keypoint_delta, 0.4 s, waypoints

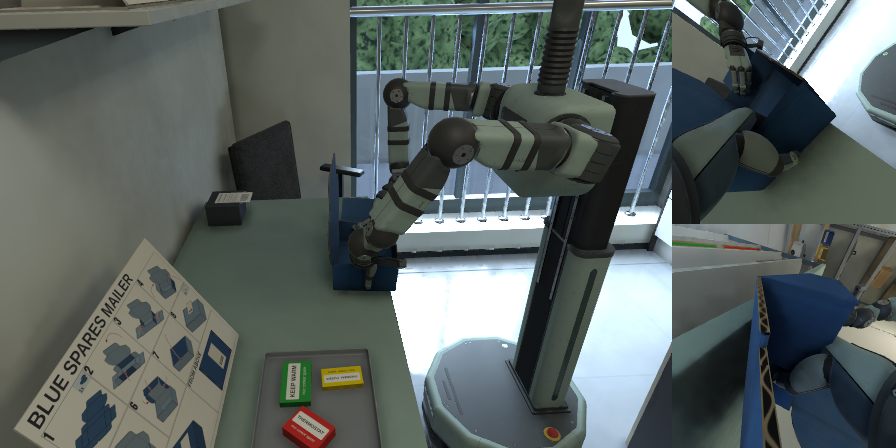R 49 654 1138, -82 56 -2, 3 0 -100, 0, tips 13 31 104, 18 41 105, 4 41 104, -10 40 100. L 68 669 904, 0 100 0, -6 0 -100, 12, tips 12 -28 103, 15 -52 104, 4 -52 105, -10 -53 102. Base. Camera 693, -1 48 88, 100 2 0

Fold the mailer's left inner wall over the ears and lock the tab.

R500503500499499500499499500t504528487i497479488m500498499r501495497 L498499499499501496500501505t500501501i503498500m499498500r500503500 B500500500
